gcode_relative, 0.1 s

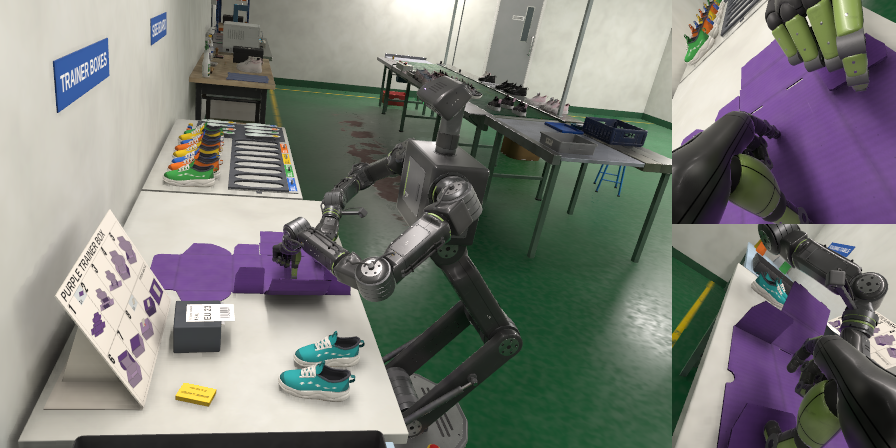R 324 -45 39, 11 39 -92, 27 87 40, 40, tips 14 9 117, 15 84 116, 6 43 74, -10 40 66, -21 39 60. L 447 7 12, 0 -1 -100, -12 99 -1, 72, tips 15 13 123, 15 -104 124, 6 -43 74, -10 -41 66, -21 -39 60. Base. Camera 637 1528 839, -19 -90 -39, -98 15 12

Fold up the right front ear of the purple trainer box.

T1 G91 G1 X-0.5 Y1.6 Z-4.2 A0.0 B0.0 C0.0 S38.7
T2 G91 G1 X0.0 Y0.0 Z0.0 A0.0 B0.0 C0.0 S56.8
